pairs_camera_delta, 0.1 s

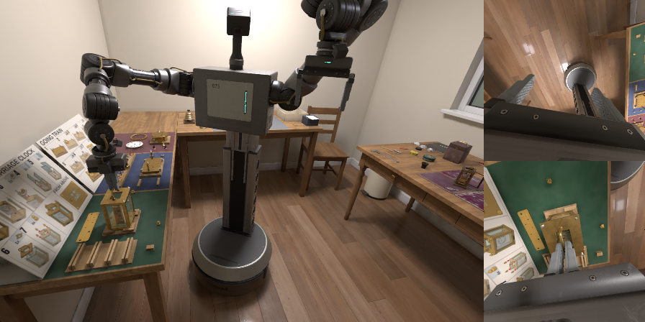R -459 91 809, -4 89 46, 97 -7 21, 5. L 215 -159 626, -5 89 46, -95 -18 25, 110. Base. Camera 647, 5 -89 -46

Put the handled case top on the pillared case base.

R: position x=+0 y=+2 z=+1 grip=+19 | L: position x=+0 y=+0 z=+0 | base forward=+0 left=+0 turn_left=+0.0
